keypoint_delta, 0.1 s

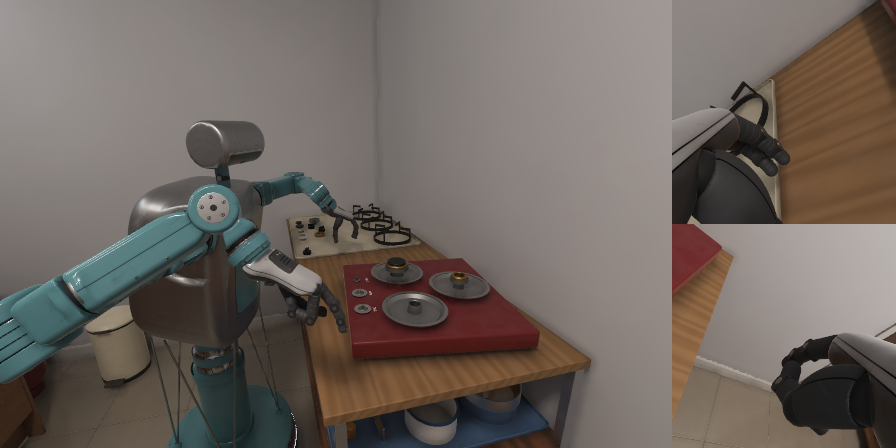R -70 297 421, 0 100 0, 97 0 -23, 0, tips 32 78 95, 29 110 121, 5 40 64. L 17 415 1182, 0 100 0, -86 -1 -52, 72, tips 15 -3 124, 21 -90 125, 4 -90 125. Base. Camera 529, -1 29 96, 100 5 0

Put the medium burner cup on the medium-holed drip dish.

R500500500500500500500500500t500500500i500500500m500500500 L492500555499501492498501511t500501500i500500500m500500500 B500500500
